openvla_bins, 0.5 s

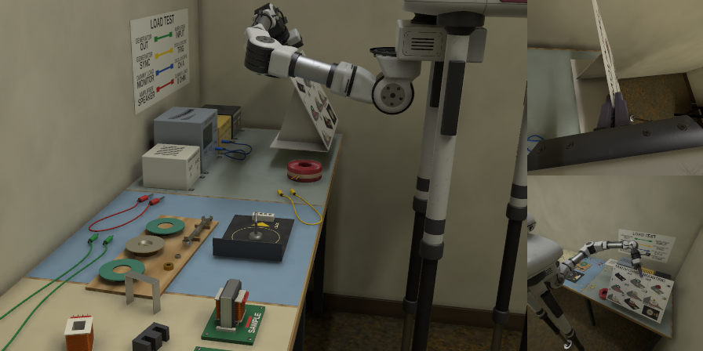R 121 -384 2121, 50 59 64, 86 -40 -31, 3. Base. Camera 640, 1 -95 -33

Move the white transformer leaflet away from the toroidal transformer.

142 149 183 128 128 128 1 128 128 128
